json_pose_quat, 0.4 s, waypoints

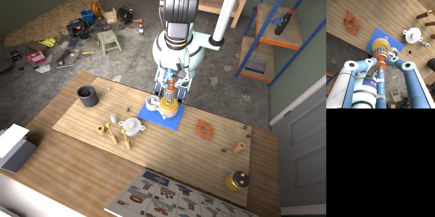R 389 106 1024, 2 1 -100, 1 -100 -1, 21, tips 0 -18 146, 16 10 146, -16 10 146. Base. Camera 782 206 1438, -54 -17 -82, -36 93 4
{"arm": {"position": [0.389, 0.106, 1.024], "rotation": [0.004, -1.000, -0.005, -0.012], "gripper": 0.021, "thumb": [0.000, -0.018, 0.146], "index": [0.016, 0.010, 0.146], "middle": [-0.016, 0.010, 0.146]}, "base": [0.000, 0.000, 0.000]}

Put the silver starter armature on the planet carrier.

{"arm": {"position": [0.389, 0.106, 1.022], "gripper": 0.006, "thumb": [0.000, 0.004, 0.133], "index": [-0.014, -0.007, 0.125], "middle": [0.013, -0.008, 0.125]}}
